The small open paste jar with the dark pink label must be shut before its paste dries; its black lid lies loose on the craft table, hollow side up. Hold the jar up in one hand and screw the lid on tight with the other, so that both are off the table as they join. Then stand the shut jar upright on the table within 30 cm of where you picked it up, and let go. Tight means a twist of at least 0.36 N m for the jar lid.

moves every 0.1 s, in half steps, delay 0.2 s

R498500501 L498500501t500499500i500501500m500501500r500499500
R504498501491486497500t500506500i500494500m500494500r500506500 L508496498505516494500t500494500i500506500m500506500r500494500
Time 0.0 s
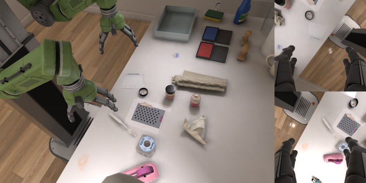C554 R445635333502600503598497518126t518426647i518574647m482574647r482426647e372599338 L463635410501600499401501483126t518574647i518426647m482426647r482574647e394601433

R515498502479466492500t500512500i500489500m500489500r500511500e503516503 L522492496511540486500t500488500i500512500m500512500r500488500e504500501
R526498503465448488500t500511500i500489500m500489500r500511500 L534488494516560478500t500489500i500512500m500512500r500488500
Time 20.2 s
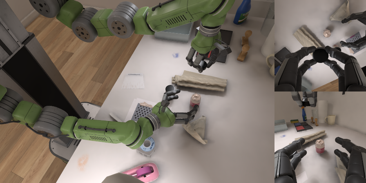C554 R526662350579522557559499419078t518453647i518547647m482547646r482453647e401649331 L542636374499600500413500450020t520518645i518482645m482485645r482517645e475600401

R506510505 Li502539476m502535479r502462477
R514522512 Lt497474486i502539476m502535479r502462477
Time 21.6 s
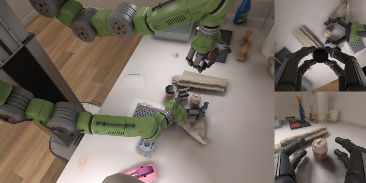C554 R539675360579523557558500419078t518453647i518547647m482547646r482453647e414647333 L542636375499600500413500450021t519519645i518482645m482484645r482517645e475600401

Li503539476m503535479r503463478
Li503539476m503535479r503463478
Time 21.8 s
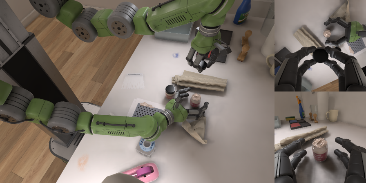C554 R539675360579523557558500419078t518453647i518547647m482547646r482453647e414647333 L542636374499600500413500450021t519519645i518482645m482484645r482517645e475600401

Rt500487500i500511500m500488500r500512500 Li503539476m503535479r503463478
Rt500494501i500509500m500488501r500513501 Li503539476m503535479r503463478
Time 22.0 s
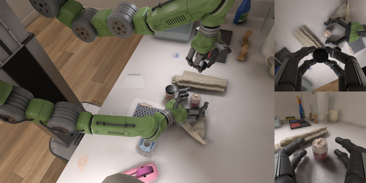C554 R539675360579523557558500419078t518453647i518547647m482547646r482453647e414647333 L542636374499600500413500450021t519519645i518482645m482484645r482517645e475600401

Rt500495502i500512499m500489502r500511502 Li503539476m503535479r503463478
Rt500496501i500510499m500490501r500510501 Li503539476m503535480r503463478
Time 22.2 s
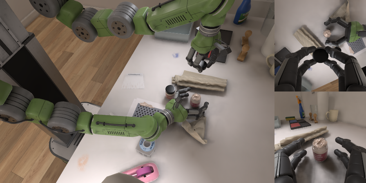C554 R539675360579523557558500419090t518446647i518552647m482542647r482458647e414647333 L542636374499600500413500450021t519519645i518482645m482484645r482517645e475600401

Rt500494501i500509500m500489501r500511501 Li503539476m503535480r503463478
Rt500492500i500507500m500488500r500512500 Li503539476m503535480r503463478
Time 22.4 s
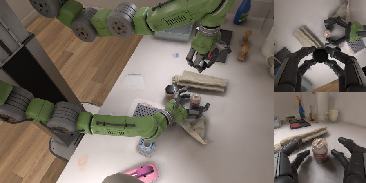C554 R539675360579523557558500419097t518445648i518558646m482535648r482465648e414647333 L542636374499600500413500450021t519519645i518482645m482484645r482517645e475600401

Rt500492500i500507500m500488500r500512500 Li503539476m503535479r503463478
Rt500492499i500507499m500488499r500513498 Li503539476m503535479r503463478
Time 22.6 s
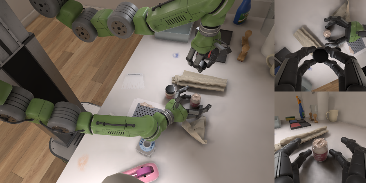C554 R539675360579523557558500419106t518441649i518563646m482530648r482470648e414647333 L542636374499600500413500450021t519519645i518482645m482484645r482517645e475600401

Rt500491498i500507498m500487498r500514497 Li503539476m503535480r503463478
R498498501t500491498i500507499 Li503539476m503535480r503463478
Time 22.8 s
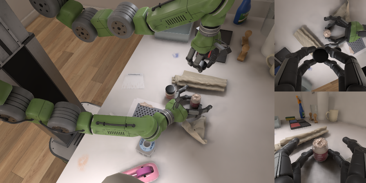C554 R539675360579523557558500419115t518436649i518567646m482526649r482474649e414647333 L542636374499600500413500450021t519519645i518482645m482484645r482517645e475600401

Rt500492498i500506499m500487497 Li503539476m503535480r503463478
Rt500493498i500505499 Li503539476m503535480r503463478
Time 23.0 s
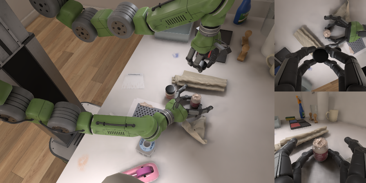C554 R539675360579523557558500419126t518429647i518572645m482525649r482475649e414647333 L542636374499600500413500450021t519519645i518482645m482484645r482517645e475600401

Ri500506498 Li503539476m503535480r503463478
R498494499i500506498 L494498495500496500500i503539476m503535480r503463478
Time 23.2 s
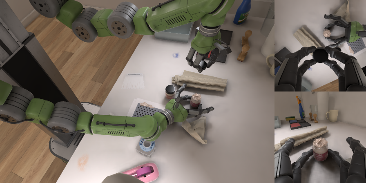C554 R539675360579523557558500419126t518424646i518577645m482525649r482475649e414647333 L542636374499600500413500450021t519519645i518482645m482484645r482517645e475600401

R498484499 L492500480500490500500i503539476m503535480r503463478
R498470499e502498499 L488502462499482498500i503539476m503535480r503463478e496490480
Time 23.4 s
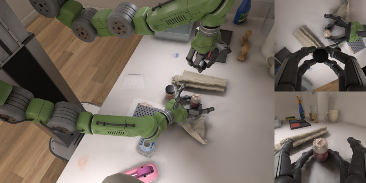C554 R539675360579523557558500419126t518421645i518580644m482525649r482475649e414647333 L542636374499600500413500450021t519519645i518482645m482484645r482517645e475600401

R498458499e504500499 L485508450499472498500i503539476m503535480r503463478e491484478
R495452497 L483514451500462500500t498473486i503539476m503535480r503463478
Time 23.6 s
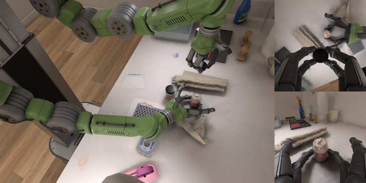C554 R539673360579523557558500419126t518421645i518583642m482525649r482475649e413647333 L542637371499600500416500446021t519519645i518482645m482484645r482517645e474599399

R494450495 L485518458500458500500i503539476m503535480r503463478
R496452493 L490522467499460498500i503539476m503535480r503463478
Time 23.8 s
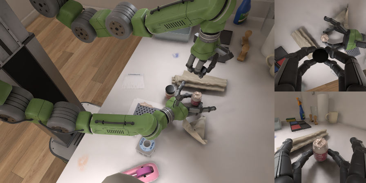C554 R539668360579523557558500419126t518421645i518583642m482525649r482475649e413647333 L540638366500600500423500436021t519519645i518482645m482484645r482517645e473597397

R496458493 L494524479499464498500i503539476m503535480r503463478
R494466495 L492526488500470500500i503539476m503535480r503463478
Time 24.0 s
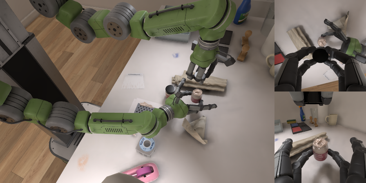C554 R539664360579523557558500419126t518421645i518583642m482525649r482475649e412646333 L539640362499600500432500427021t519519645i518482645m482484645r482517645e472597396

R494474495 L494524493500480500500i503540476m503535480r503463479
R494482495 L495520497499486498500i503540476m503535480r503463479
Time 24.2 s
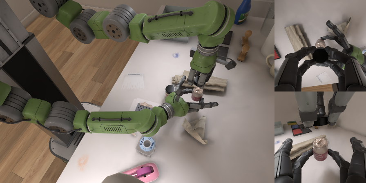C554 R539659359579523557558500419126t518421645i518583642m482525649r482475649e412645333 L539643359500600500445500416021t519519645i518482645m482484645r482517645e472598394

L496512499i503539476m503535480r503463479
R498496501 Li503539476m503535480r503463479
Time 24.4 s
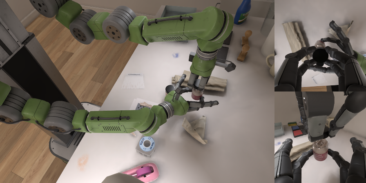C554 R538657358579523557558500419126t518421645i518583642m482525649r482475649e412645333 L538646359500600500451500413021t519519645i518482645m482484645r482517645e471600394

L498496501i503540476m503535480r503463479
Li503540476m503535480r503463479
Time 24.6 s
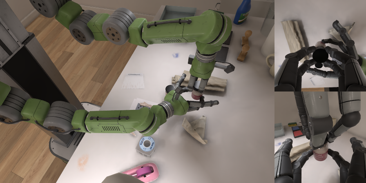C554 R538656358579523557558500419126t518421645i518583642m482525649r482475649e412645333 L538647359500600500453500412021t519519645i518482645m482484645r482517645e471601394

L498498501i503540476m504535480r503463479
L500502500501500502500i503540475m504535480r503463478
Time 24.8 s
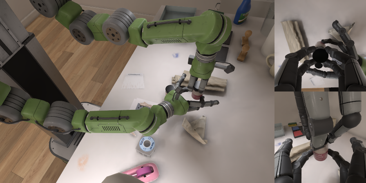C554 R538656358579523557558500419126t518421645i518583642m482525649r482475649e412645333 L538647359500600500453500412021t519519645i518482645m482484645r482517645e471601394

L500504500i503540475m504535480r503463478
L501504502i503540476m504535480r504463479
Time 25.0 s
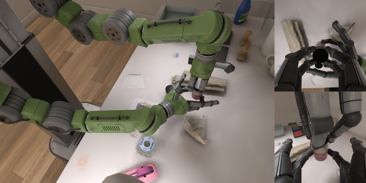C554 R538656358579523557558500419126t518421645i518583642m482525649r482475649e412645333 L539647358500600500453500412021t519519645i518482645m482484645r482517645e472600394

L499504502i503540476m504535480r504463479
L496502501i503540475m504535480r504463478
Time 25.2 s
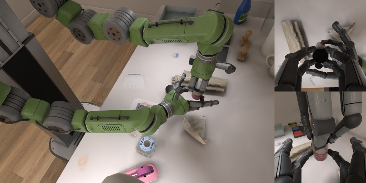C554 R538656358579523557558500419126t518421645i518583642m482525649r482475649e412645333 L539648358499600501453500412021t519519645i518482645m482484645r482517645e472600394

L496502501i503540475m504535480r504463478
L496504501i503540475m504535480r504463478
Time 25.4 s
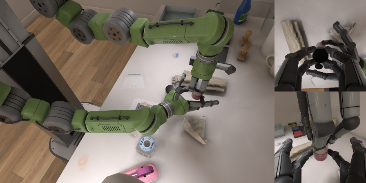C554 R538656358579523557558500419126t518421645i518583642m482525649r482475649e412645333 L539649359499600501453500412021t519519645i518482645m482484645r482517645e472600394

L496504501i503540476m504535480r504463479
Li504540476m504535480r504463479
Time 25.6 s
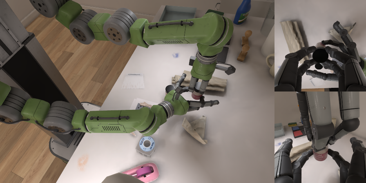C554 R538656358579523557558500419126t518421645i518583642m482525649r482475649e412645333 L539649359499600501453500412021t519519645i518482645m482484645r482517645e472601394

Li504540475m504535480r504463478
Li504540475m504535480r504463478
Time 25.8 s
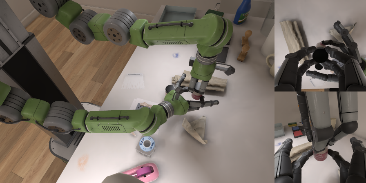C554 R538656358579523557558500419126t518421645i518583642m482525649r482475649e412645333 L539650359499600501453500412021t519519645i518482645m482484645r482517645e472601394

Li504540475m504535480r504463479
Li504540475m504535480r504463479
